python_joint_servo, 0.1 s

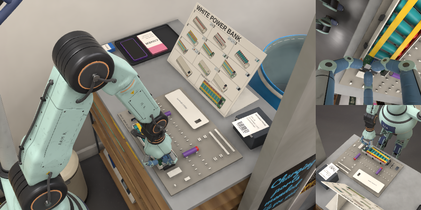R joints -6 16 133 -5 15 9, 361 36 44, 14 1 -99, 99 2 14, 18, tips 0 -21 136, 13 7 132, -13 7 132. Torso joints 275. Base. Camera 40 -531 1062, 32 59 -74, 88 -48 0
arm.servo_j([-0.100, 0.279, 2.329, -0.081, 0.258, 0.153])
arm.gripper.move(0.018)
arm.move_thumb(0.000, -0.021, 0.136)
arm.move_index(0.013, 0.007, 0.132)
arm.move_middle(-0.013, 0.007, 0.132)
torso.move(0.275)
base.move(0.000, 0.000, 0.000)

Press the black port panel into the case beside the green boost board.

arm.servo_j([-0.099, 0.266, 2.329, -0.072, 0.272, 0.135])
arm.gripper.move(0.019)
arm.move_thumb(0.000, -0.018, 0.132)
arm.move_index(0.015, 0.008, 0.132)
arm.move_middle(-0.015, 0.008, 0.132)
